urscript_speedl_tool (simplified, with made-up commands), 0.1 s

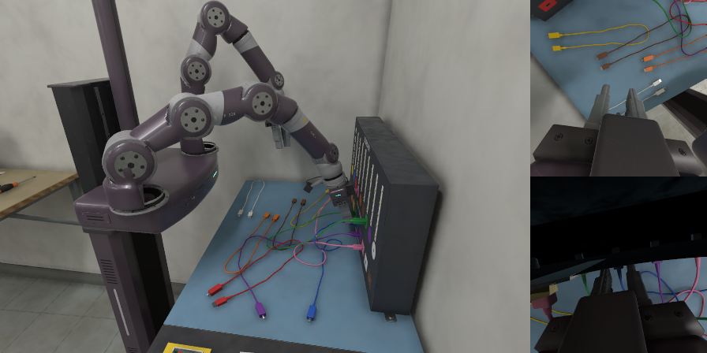R 250 489 794, 37 93 -6, -17 0 -99, 26. L 57 316 1028, 15 97 -19, -79 0 -61, 27. Base. Camera 562, -1 40 92, 100 3 0

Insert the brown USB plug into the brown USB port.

right: speedl(in_tool([-0.046, 0.086, -0.179, 0.19, -0.08, -0.56]), a=5)
right: rq_move(185)
left: speedl(in_tool([-0.001, -0.028, 0.054, 0.06, -0.05, -0.68]), a=5)
left: rq_move(181)
set_base([0.000, 0.000, 0.00])
